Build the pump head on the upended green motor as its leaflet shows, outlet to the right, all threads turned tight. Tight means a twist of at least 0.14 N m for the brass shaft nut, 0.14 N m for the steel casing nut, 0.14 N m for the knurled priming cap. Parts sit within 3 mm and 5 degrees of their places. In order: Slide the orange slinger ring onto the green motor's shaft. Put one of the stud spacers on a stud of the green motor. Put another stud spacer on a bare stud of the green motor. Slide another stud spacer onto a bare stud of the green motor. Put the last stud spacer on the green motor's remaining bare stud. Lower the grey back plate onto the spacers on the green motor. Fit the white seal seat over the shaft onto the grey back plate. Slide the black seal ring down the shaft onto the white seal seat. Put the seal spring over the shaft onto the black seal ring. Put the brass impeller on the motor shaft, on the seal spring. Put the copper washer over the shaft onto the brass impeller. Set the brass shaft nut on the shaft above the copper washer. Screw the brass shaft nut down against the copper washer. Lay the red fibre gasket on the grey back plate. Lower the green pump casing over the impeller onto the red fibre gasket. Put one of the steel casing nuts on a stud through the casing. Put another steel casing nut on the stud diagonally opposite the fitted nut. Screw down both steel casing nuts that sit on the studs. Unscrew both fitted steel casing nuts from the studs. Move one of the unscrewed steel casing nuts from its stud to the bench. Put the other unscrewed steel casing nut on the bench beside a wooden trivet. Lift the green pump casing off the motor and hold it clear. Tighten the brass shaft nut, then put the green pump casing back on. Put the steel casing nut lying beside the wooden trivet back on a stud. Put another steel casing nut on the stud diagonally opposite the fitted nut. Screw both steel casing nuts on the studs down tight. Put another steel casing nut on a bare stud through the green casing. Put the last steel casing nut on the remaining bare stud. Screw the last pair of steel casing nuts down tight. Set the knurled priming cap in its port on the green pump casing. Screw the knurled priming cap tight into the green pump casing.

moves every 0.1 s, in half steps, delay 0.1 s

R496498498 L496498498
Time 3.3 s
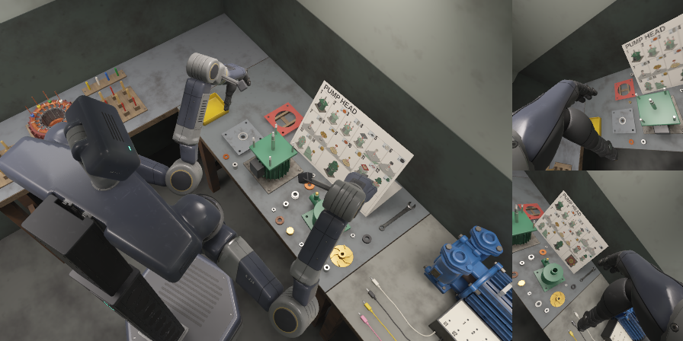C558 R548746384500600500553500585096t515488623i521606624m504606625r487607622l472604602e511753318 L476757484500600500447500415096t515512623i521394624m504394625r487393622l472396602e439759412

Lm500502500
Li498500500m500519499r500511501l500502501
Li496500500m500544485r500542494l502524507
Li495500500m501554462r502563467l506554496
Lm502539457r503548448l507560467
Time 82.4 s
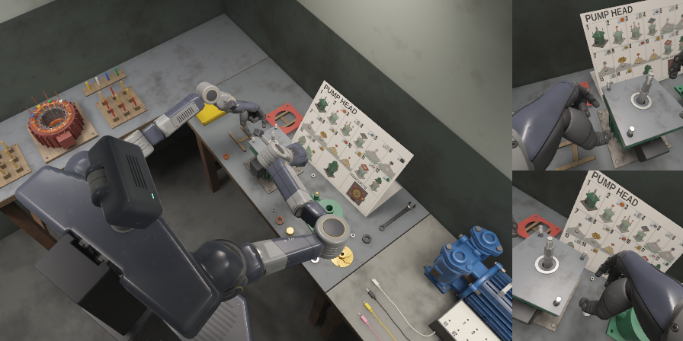C558 R518817459490598515581499558030t523516624i516579625m506543575r490540566l479539559e537763366 L489821499529587460420500440030t515484624i515422626m506456574r490460565l479461559e390794460

R510472480t494499500 L487472516
R503488493
hold
hold
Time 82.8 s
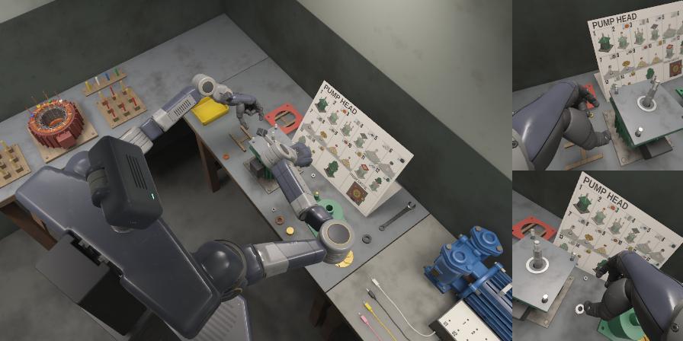C558 R520812456490598515581499558031t515515624i515579625m506543575r490540566l479539559e539761362 L486816502529587460420499441031t515485624i515421626m506456574r490460566l478461559e389791462

hold
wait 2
L500498496
hold
L499498497
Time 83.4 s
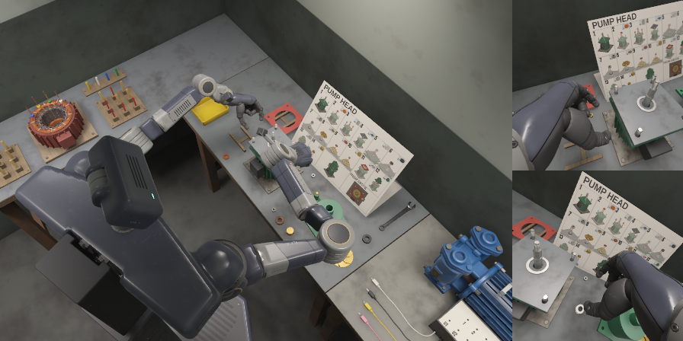C558 R520812456490598514581500558031t515515624i515579625m506543575r490540566l479539559e539761362 L487816502529587460420499441031t515485624i515421626m506456574r490460566l478461559e389791462

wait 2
Lt500501500i500499500
Lt500507501i500492501
Lt500516501i500486501
Lt500517500i500479498
Lt500517498i500482497
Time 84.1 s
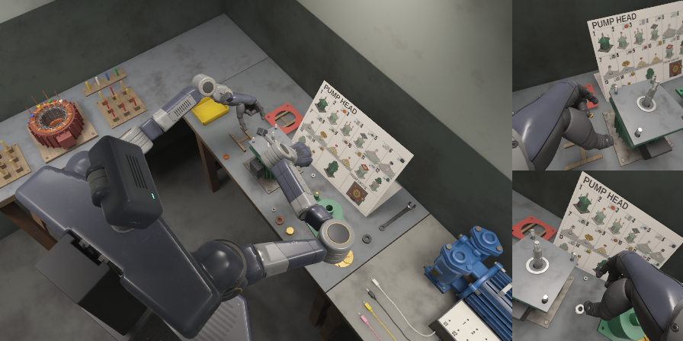C558 R520812456490598514581500558031t515515624i515579625m506543575r490540566l479539559e539761362 L487816502529587460420499441049t515497626i515409627m506456574r490460566l478461559e389791462

hold
Lt500507498
Lt500504499
hold
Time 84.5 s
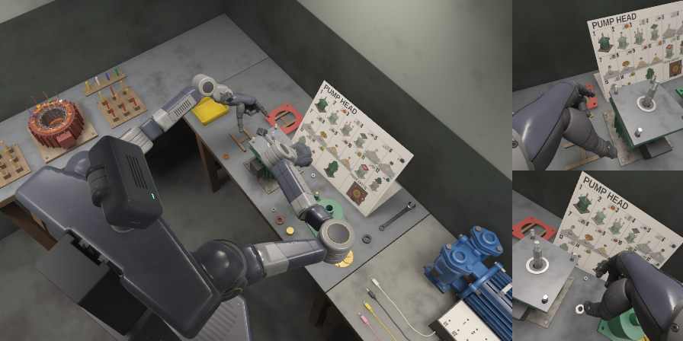C558 R520812456490598514581500558031t515515624i515579625m506543575r490540566l479539559e539761362 L487816502529587460420500441070t515510623i515394624m506456574r490460566l478461559e389791462

Rt500499500i500502500
Rt499494501i499508501
Rt499484501i499517501
Rt500478499i500522498
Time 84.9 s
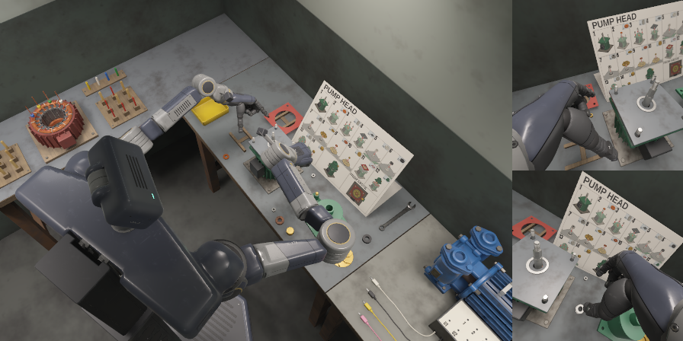C558 R520812456490598514581500558039t515511625i515585626m506543575r490540566l479539559e539761362 L487816502529587460420500441072t515512623i515394624m506456574r490460566l478461559e389791462

Rt501481497i501517497
hold
Rt500495499
hold
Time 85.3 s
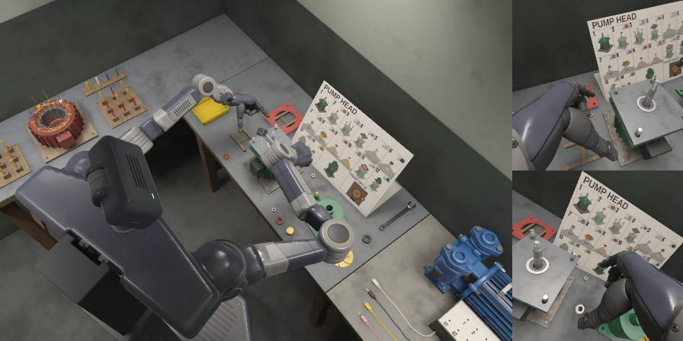C558 R520812456490598514581500558071t515489623i515606624m506543575r490540566l479539559e539761362 L487816502529587460420499441072t515512623i515394624m506456574r490460566l478461559e389791462

hold
hold
R527494476502512501500e507496477 L499460497t500492502i500508502e499478513
R556490452504522500500e514496454 L499422497t500489502i500511502e499462523
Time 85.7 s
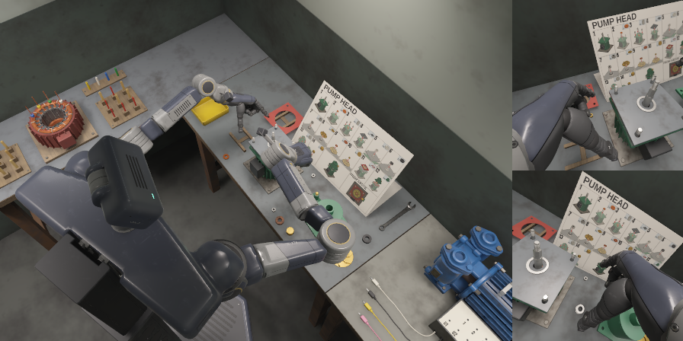C558 R521812456490598515582500558072t515488623i515606624m506543575r490540566l479539559e539761362 L487816502529587460420499441071t515512623i515395624m506456574r490460566l478461559e389791462

R573488437504530500500e516498440 L500398494t500488501i500513501e505454526
R580486431504534500500e513500436 L505394483t500490498i500511494e510454523
R582484432506534500500e511500435 L516410461t500491493i500510489e513464516
R582486432504534500500e506500438 L526440435502500501500t500490487i501511483e514482508
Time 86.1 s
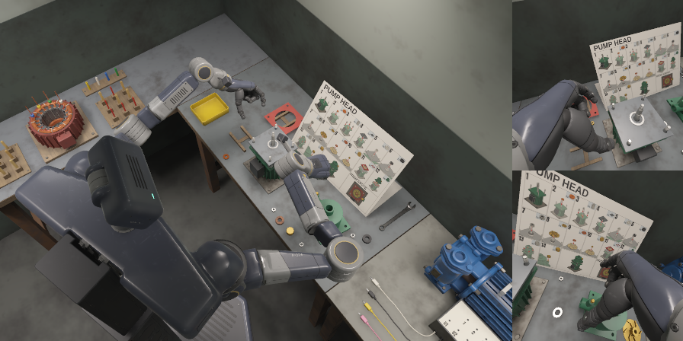C558 R538810442494598520593498537072t515488623i515606624m506543575r490540566l479539559e542760350 L487794500529587460420500440046t515496624i515413622m506456574r490460566l478461559e389782467

R582486432505534498500e504500441 L535484415t500490484i501510488e514504497
R582486430505534498500e501496444 L538520405501502503500t501490489i501503494
R582486432504534500500e499498450 L539538404501502503500t500495495i500503499
R578486435504534500500e497500454 L539540404504500502500t500497498
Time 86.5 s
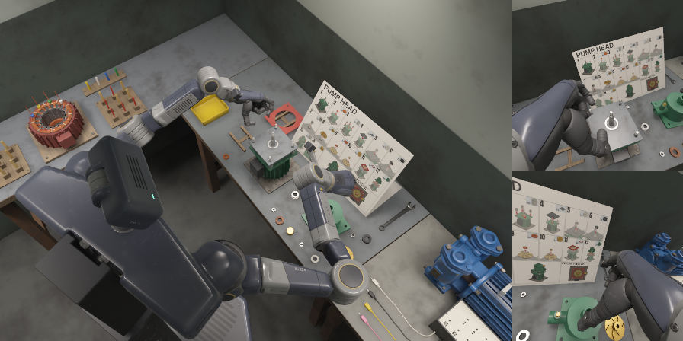C558 R558806426501597526600496509072t515488623i515606624m506543575r490540566l479539559e543760332 L497794479528588461419499441027t516482607i516424608m506456574r490460566l478461559e393784466

R566490445504528500500e496498466 L539542404504500502500t500499499i500501500
R550492458503522499500 L539542404t500499499m500500499l500500499
R527494476 L538544405502502501500i500501500l501500500
R507496492501504498500 L538544405l501500500
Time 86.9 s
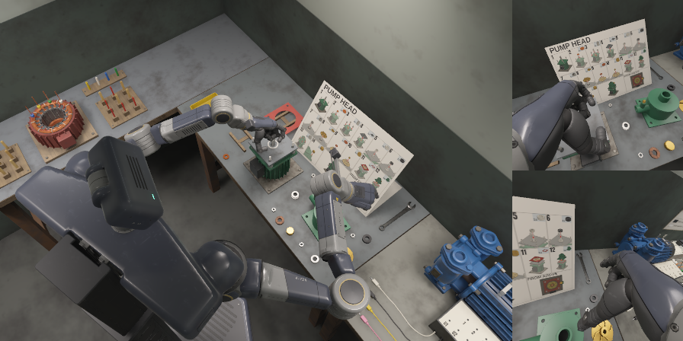C558 R570805417506596527600496492072t515488623i515606624m506543575r490540566l479539559e543760327 L505802461527589463419500441025t516481606i516425608m506456574r490460566l478461559e396788463

L539542404504500502500m500500499r500500499l500500499
L539542404504500502500m500500501r500500501l500500501e544512477
L539540404r500500501l500500501
L536542405502500501500
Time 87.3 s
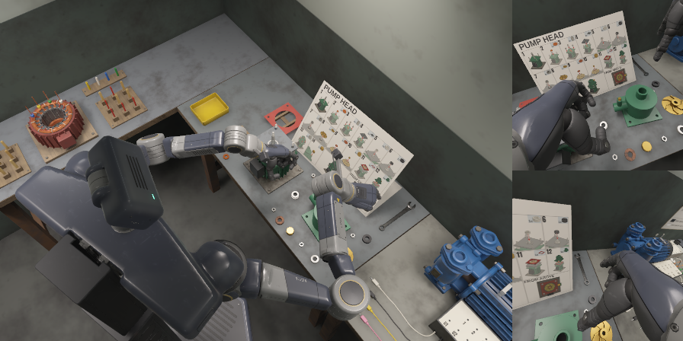C558 R570805417506596527600496492072t515488623i515606624m506543575r490540566l479539559e543760326 L514812440525590465419500441024t516481606i516426608m506456574r490460566l479461559e405793458

L536542405503500503500
L538542405e555504466
L538542405504502502500e556502464
L538542405e556502458
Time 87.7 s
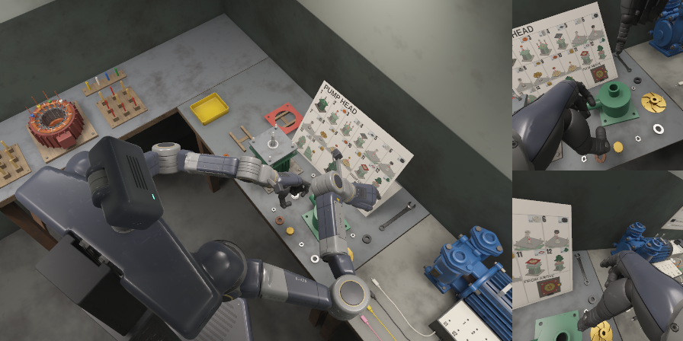C558 R570805417506596527600496492072t515488623i515606624m506543575r490540566l479539559e543760326 L523821419524591466419499442024t516481606i516426608m506456574r490460566l479461560e416795450

L538542405502500501500e556500452
L536544407502500501500e556498447
L533552412504500502500e551500443
L532564420e543502442
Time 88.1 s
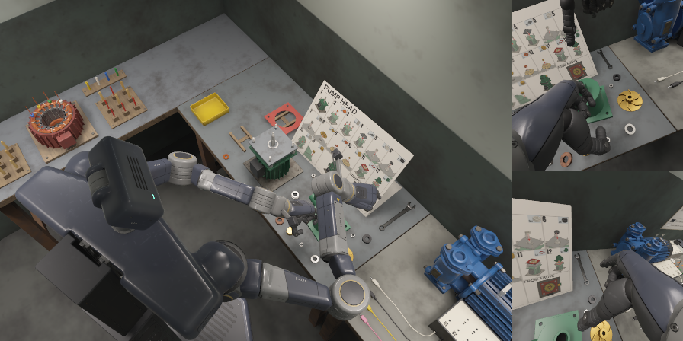C558 R570805417506596527600496492072t515488623i515606624m506543575r490540566l479539559e543760326 L532831399522592468418499442024t516481606i516426608m506456574r490460566l479461560e429795440

L525580439e529508445
L515592458501500498500e515514452
L506584479e505516465
L500568494
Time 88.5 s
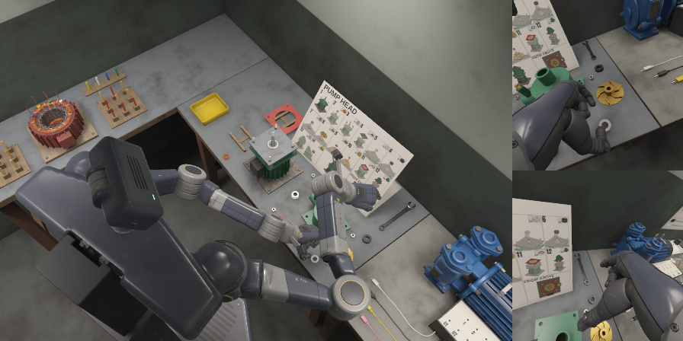C558 R570805417506596527600496492072t515488623i515606624m506543575r490540566l479539559e543760326 L537850387521593469418500443024t516481606i516426608m506456574r490460566l479461560e436797428

L497538501
hold
hold
hold
hold
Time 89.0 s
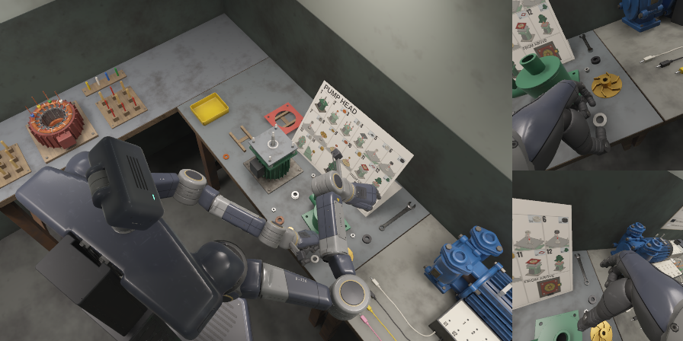C558 R570805417506596527600496492072t515488623i515606624m506543575r490540566l479539559e543760326 L537857387522592469418500442024t516481606i516426608m506456574r490460566l479461560e435799425

hold
R496498500 L497498501
L497498503
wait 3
L499516497502500501500
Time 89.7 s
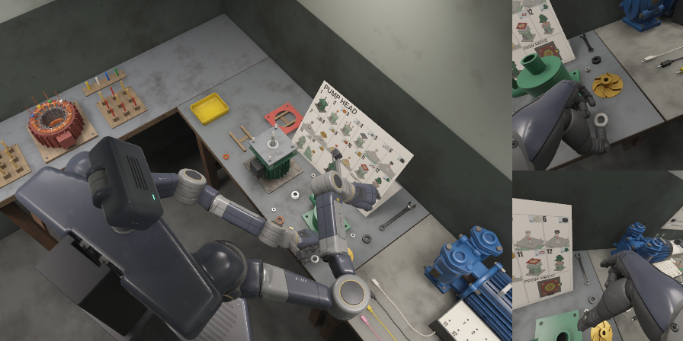C558 R570805417506596527600496492072t515488623i515606624m506543575r490540566l479539559e543760326 L537857387522592469418500442024t516481606i516426608m506456574r490460566l479461560e435799426

L499530497t501497500i501504500
L499532497t501496500i501505500
L498524499i501505500
L496512498i500505500
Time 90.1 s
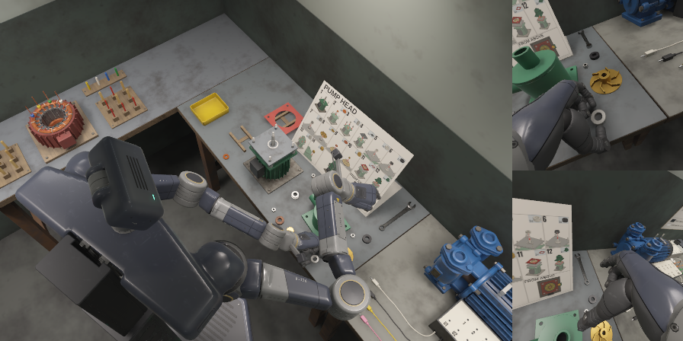C558 R570805417506596527600496492072t515488623i515606624m506543575r490540566l479539559e543760326 L537862387521593470418500442020t516479606i517430608m506456574r490460566l479461560e436800423

Lt500497500i500505500
Lt500497500i500505500
Lt501496500i501505500
Lt500499500i500502499
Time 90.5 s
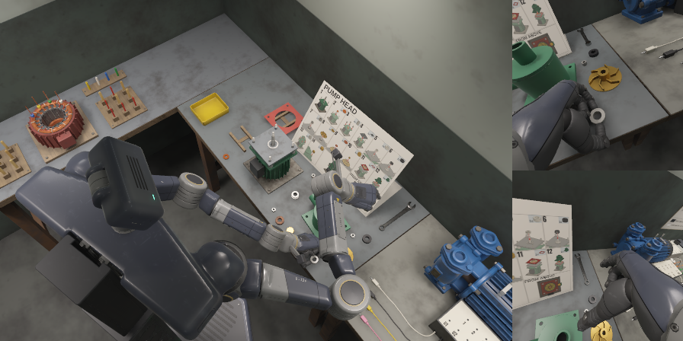C558 R570805417506596527600496492072t515488623i515606624m506543575r490540566l479539559e543760326 L537864387522593469418500442014t517475606i517435608m506456574r490460566l479461560e435800423

Lt500496498i501505497m500500498r500500498l500500498
L497494501t500492497i501508495m500500497r500500497
L497464503i502509496m500500497r500500497l501500497
L495432511t501491497i502511495m500500497r500500497e499486530
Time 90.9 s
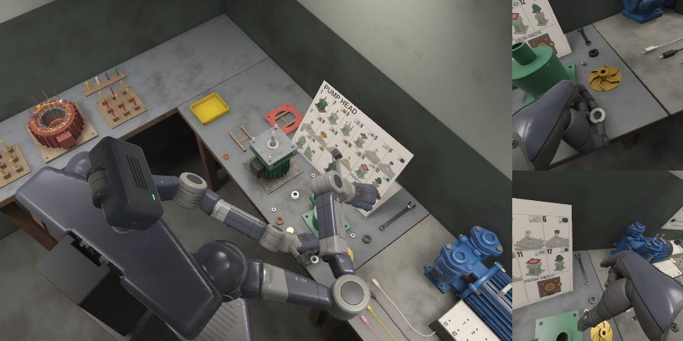C558 R570805417506596527600496492072t515488623i515606624m506543575r490540566l479539559e543760326 L537863387521593470418500442012t517473606i517435608m506456572r490460565l479461558e435800423

L487416532m500500497r500500497l501499497e492484546
L479414552m500500497r500500497
L471424572m500500497r500500497l500500498
L468436584m500500497r500500497l500500498
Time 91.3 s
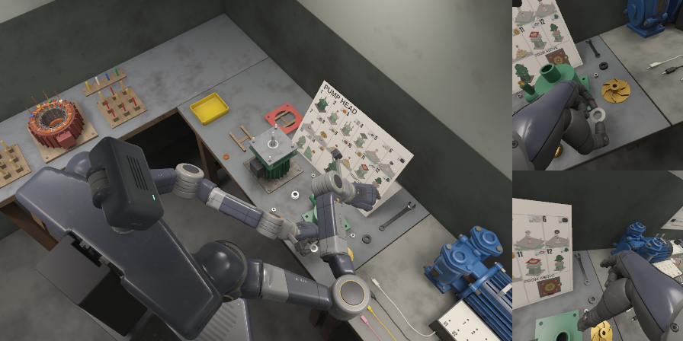C558 R570805417506596527600496492072t515488623i515606624m506543575r490540566l479539559e543760326 L534845395522593470418500442012t517473607i517435608m506456568r490460560l479460555e430798435

L466442590
L468442590i502511495m500500497r500499498l500499498e460486555
L468442590e463480554
L466444590
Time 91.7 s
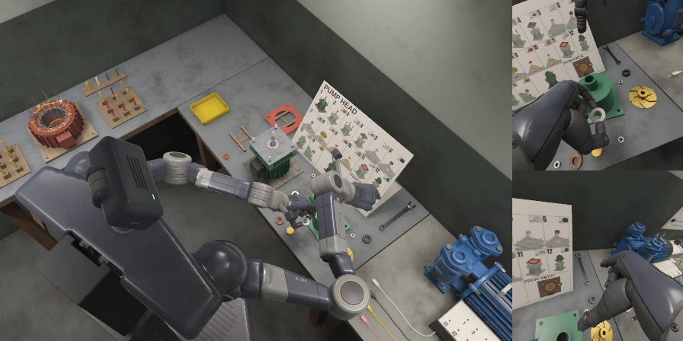C558 R570805417506596527600496492072t515488623i515606624m506543575r490540566l479539559e543760326 L528832415522593470418500442012t517473607i517435608m506456565r491460558l479459552e421796447

L467444588m500499499r499499499l500499499
L467442588
L466442590
L466444590t500492496r500498499e467470538
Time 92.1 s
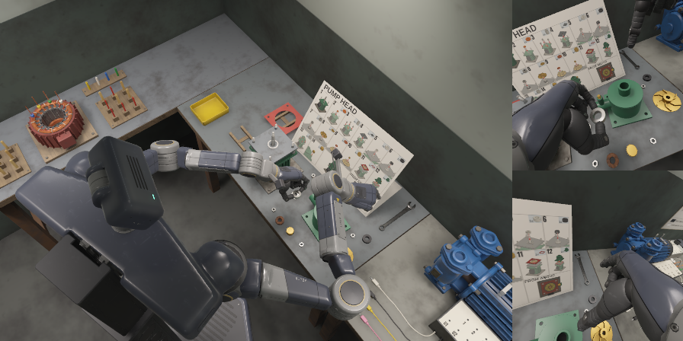C558 R570805417506596527600496492072t515488623i515606624m506543575r490540566l479539559e543760326 L521822432522593470418500442012t517473607i517435608m506455563r490459557l478458551e414794453

L466444590
L467444588
L467442588
L466442590
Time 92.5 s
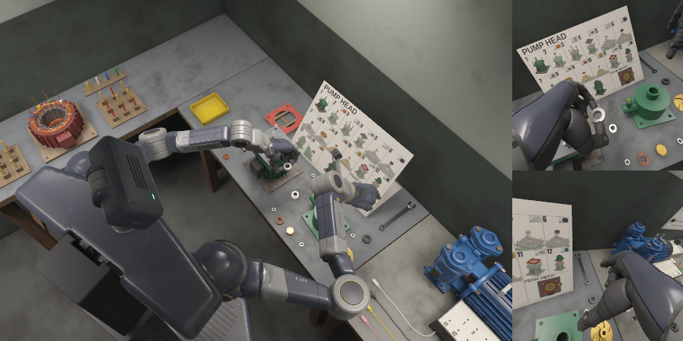C558 R570805417506596527600496492072t515488623i515606624m506543575r490540566l479539559e543760326 L514810451522593469418500442012t517473607i517435608m506455563r490457556l478458551e407788460

L466444590e478464528
L467448586
L470468579
L474496565
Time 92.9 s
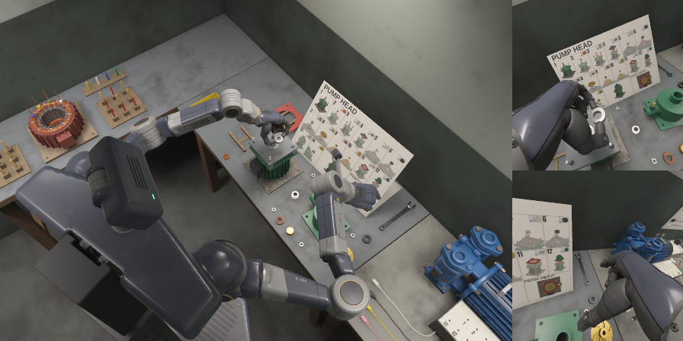C558 R570805417506596527600496492072t515488623i515606624m506543575r490540566l479539559e543760326 L507798471522593469418500442012t517473607i517435608m506455563r490457556l478458551e402781466

L482524540
L491540516
L497530503
hold
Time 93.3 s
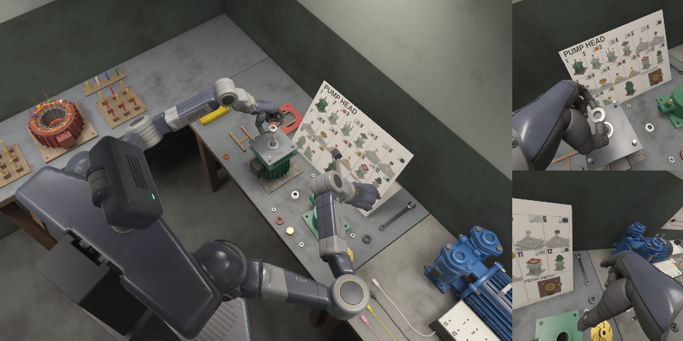C558 R570805417506596527600496492072t515488623i515606624m506543575r490540566l479539559e543760326 L504801480521593469418500443012t517473607i517435608m506455563r490457556l478458551e399782466

hold
hold
hold
L499504502
L499510502498500499500
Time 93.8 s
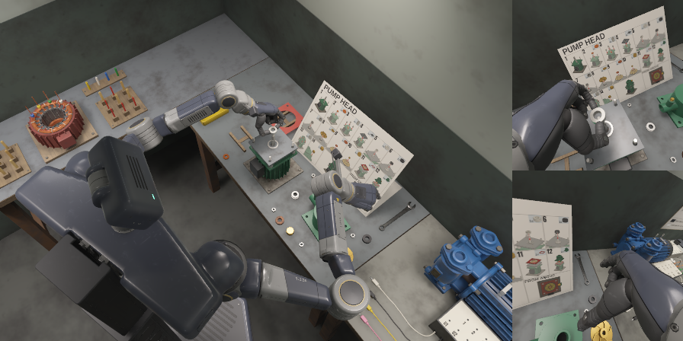C558 R570805417506596527600496492072t515488623i515606624m506543575r490540566l479539559e543760326 L504803480521593469418500442012t517473607i517435608m506455563r490457556l478458551e399783466

L499520502
L498528499
L496528498e497506497
L496522498
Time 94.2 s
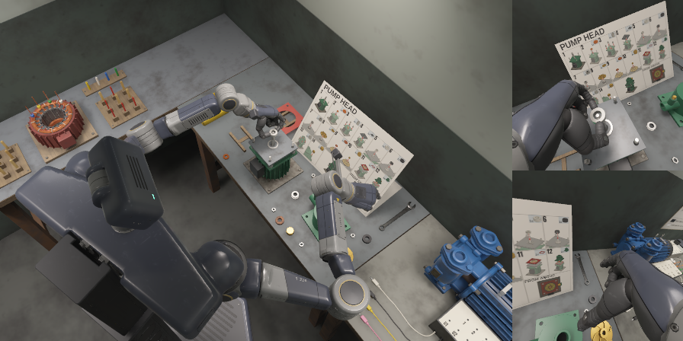C558 R570805417506596527600496492072t515488623i515606624m506543575r490540566l479539559e543760326 L504808481522592468418499442012t517473607i517435608m506455563r490457556l478458551e399785464

L497522501
L496528498
L496538498
L496548498
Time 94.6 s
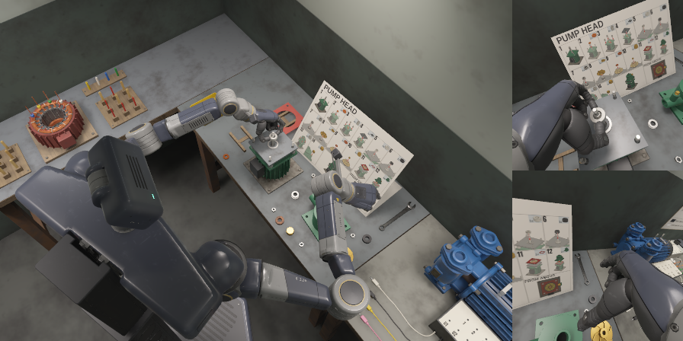C558 R570805417506596527600496492072t515488623i515606624m506543575r490540566l479539559e543760326 L504814481522592469418500442012t517473607i517435608m506455563r490457556l478458551e398787463

L496544498
L496534498
L496518498
hold
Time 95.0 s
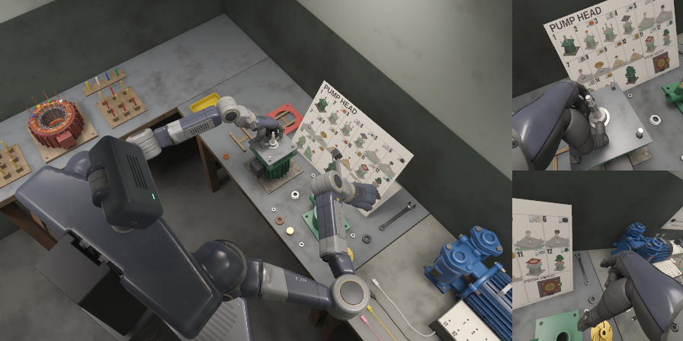C558 R570805417506596527600496492072t515488623i515606624m506543575r490540566l479539559e543760326 L504823481522592469418500442012t517473607i517435608m506455563r490457556l478458551e397792461

hold
R497498501e498516504
Re493548508
Re487568510
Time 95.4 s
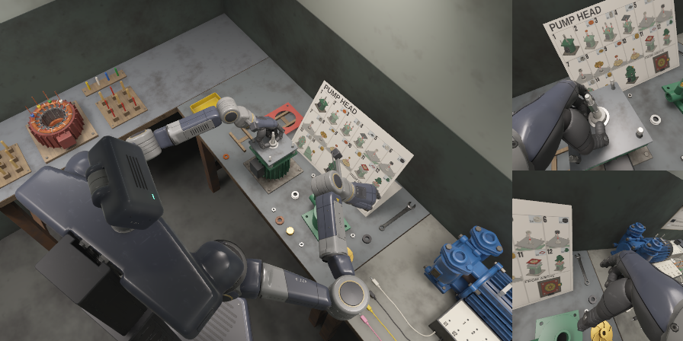C558 R570805417506596528600496492072t515488623i515606624m506543575r490540566l479539559e543761326 L504823481522592469418500442012t517473607i517435608m506455563r490457556l478458551e397792461

Re483572515
Re480570518
Re477566521
Re477558521
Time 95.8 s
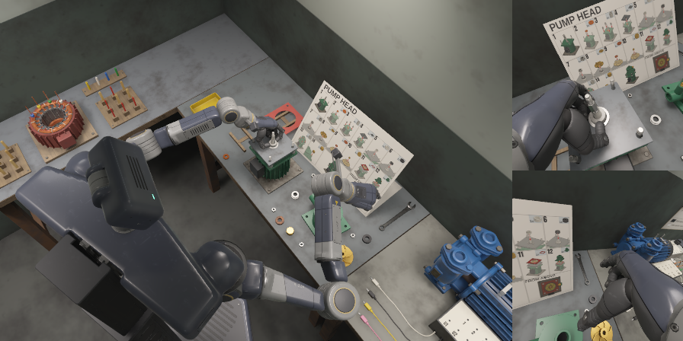C558 R570805417506596527600496492072t515488623i515606624m506543575r490540566l479539559e539776329 L504823481522592469418500442012t517473607i517435608m506455563r490457556l478458551e397792461

hold
hold
R499500497i500499500 Li502511496
R500512496500506500500t500508501i500491502 Lt500496498i501505498
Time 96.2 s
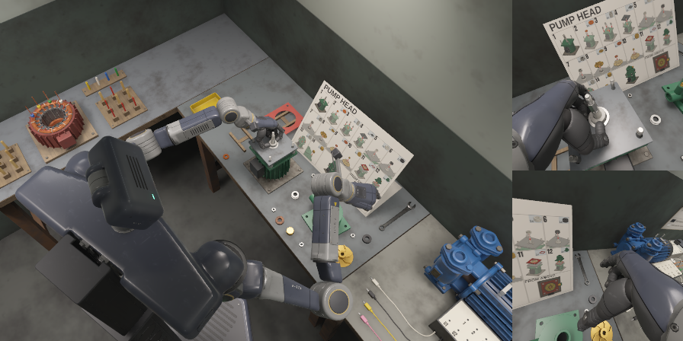C558 R570805417506596527600496492072t515488623i515606624m506543575r490540566l479539559e536783331 L504823481522592469418500442012t517473607i517435608m506455563r490457556l478458551e397792461

R503528493502512501500t500511501i500488501 Lt500501500i499500500
R508540490503516499500t500513501i500485496 Lt500502500i500498500
R512548487503518499500t500510496i500488491 L498494499t500503500i500497500
R512550487504520500500t500511490i501487483 L498464499t499504500i499496500
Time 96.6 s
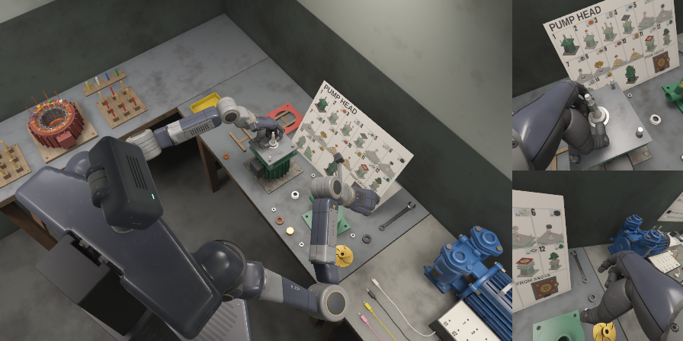C558 R572812416509596528598496483050t515501624i515588622m506543575r490540566l479539559e534787331 L504823481522592469418500442015t517474607i517433608m506455563r490457556l478458551e397792461

R512552487504522500500t501512483i501490487 L498428499t499506500i499492499m500501503r500502502l500501502e506464522
R512552487503522499500t501510486i500496493 L497404497i499494500m500501507r500501504l501502503
R512552487503520499500t500505492i500498498 L493398495i500497500m500501507r500503505l501502506
R512552487504520500500t499499501m500500499 L485410483500496500500m500500506r500501506
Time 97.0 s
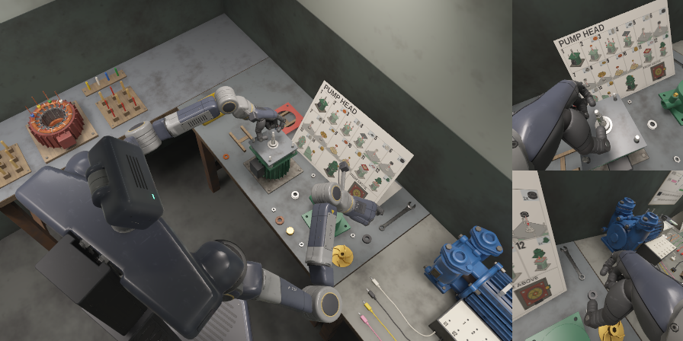C558 R576825413514595529594497465029t516516607i516577608m506543575r490540566l479539559e529794331 L503804480522592469418500442024t516480607i516426608m506457569r490459560l479460555e398784465

R512552487504520500500t499499501i500498500e486518507 L473436470500490500500m500500504l500500503
R510552487503522499500t500502499i500499500e489514511 L459488457500484500500m500500503r500499503l500500502
R510552487503522499500e488516513 L448536447499478502500r500500502l500500502
R511552489503520499500i500501500m500500499r500500499l500501499e488516514 L443566443499478502500r500500502
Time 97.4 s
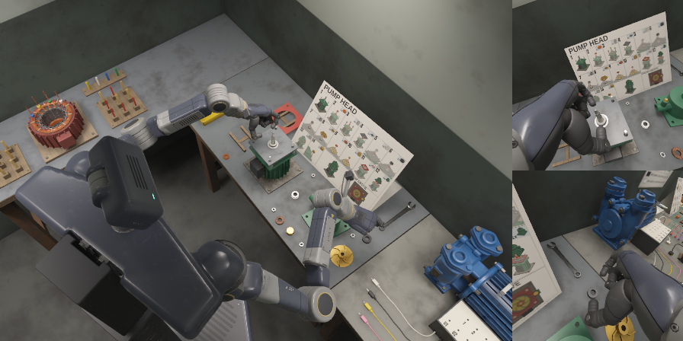C558 R578835411518594528588497453028t516517607i516575607m506543574r490540566l479539559e527797332 L497799473524593471424500435024t516481606i517426608m506457574r490459564l479460558e394784466

R512552487503520499500m500500501r500500501l500501500e488514514 L444574441500478500500
R512552487504522500500m500500501r500500501l500500501e489514517 L446578441500478500500e449568449
R513552488504522500500e491512518 L446578441500478500500e451566439
R512548487503520499500 L446578441499478502500e454568427
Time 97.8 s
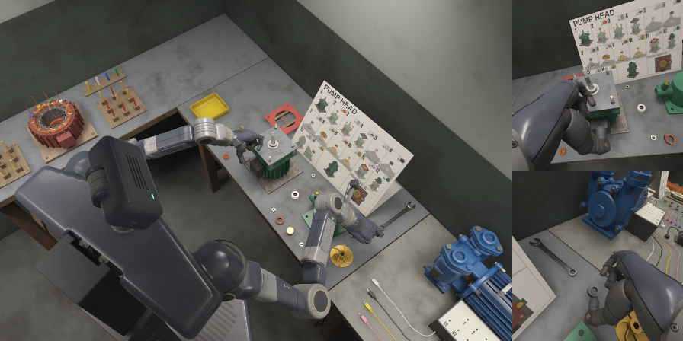C558 R582847408523593528579499439027t516518607i516576607m506543574r490540566l478539560e524801335 L486815461529593476437500423024t516481606i517426608m506457574r490460566l479460559e383799457

R509542489503516499500 L446576441499478502500e455566413
R507534492503514499500 L446578441500478500500e453562399
R505524493503510499500 L447574444502480501500e452552394
R502512496 L455562451501484503500e458532416
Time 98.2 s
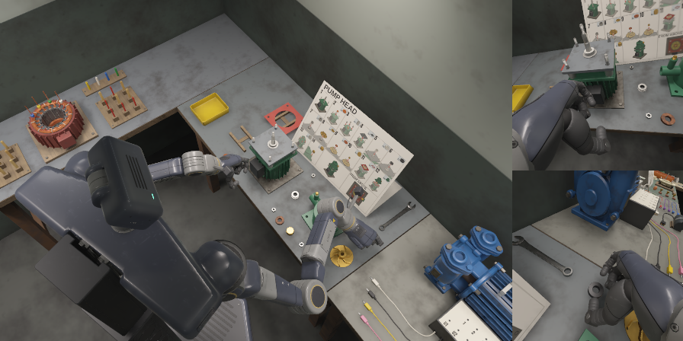C558 R584856406527593527572500430027t516518607i516576607m506543574r490540566l478539560e522802338 L474832448533592481451500413024t516481606i517426608m506457574r490460566l479460559e372813437

R499502497500502500500 L467546463499488502500e467510454
L480526479499492502500e481500484
L492510493e495500496
Le502502501
